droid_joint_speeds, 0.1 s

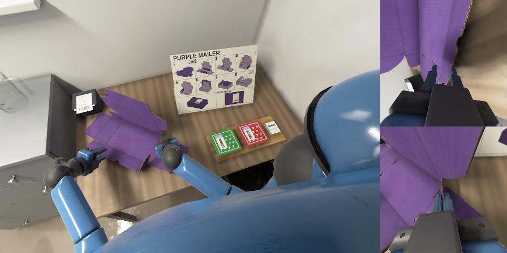R joints -31 -12 107 -26 -59 39, 476 -74 823, 70 -2 -72, -2 -100 1, 6. L joints 13 -2 100 35 -73 -153, 531 199 836, 52 -44 -73, -48 56 -67, 33. Torso joints 690. Base. Camera 87 -28 1599, 46 -21 -86, -42 -91 0

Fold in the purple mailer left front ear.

[0.00, 0.00, 0.01, 0.00, 0.00, 0.00, 1.00, 0.00, 0.00, 0.01, 0.00, 0.00, 0.00, 0.66, 0.000, 0.000, 0.000, 0.00]
